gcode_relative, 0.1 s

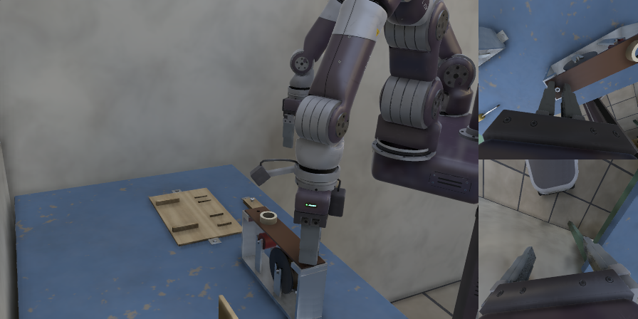R 412 -17 106, 0 0 -100, 0 100 0, 94. L 98 549 131, 0 1 -100, 32 -95 -1, 17. Base. Camera -167 1170 550, 51 -78 -37, -83 -56 3

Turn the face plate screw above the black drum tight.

T2 G91 G1 X0.1 Y0.0 Z0.5 A0.3 B-0.5 C11.9 S16.6
